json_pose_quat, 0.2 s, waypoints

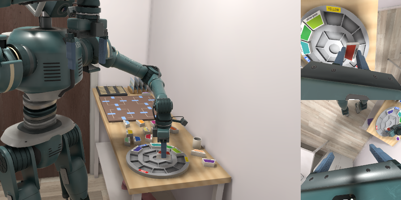R 337 -105 503, 0 0 -100, 0 100 0, 110. L 408 272 79, 8 4 -100, 47 -88 0, 33. Base. Camera 940 -722 683, -50 81 -32, 83 55 7
{"right": {"position": [0.337, -0.105, 0.503], "rotation": [0.000, 0.000, 1.000, 0.000], "gripper": 0.110}, "left": {"position": [0.408, 0.272, 0.079], "rotation": [0.009, -0.969, -0.243, -0.045], "gripper": 0.033}, "base": [0.000, 0.000, 0.000]}

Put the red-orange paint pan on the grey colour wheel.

{"left": {"position": [0.414, 0.238, 0.075], "rotation": [0.008, -0.956, -0.289, -0.047], "gripper": 0.029}}
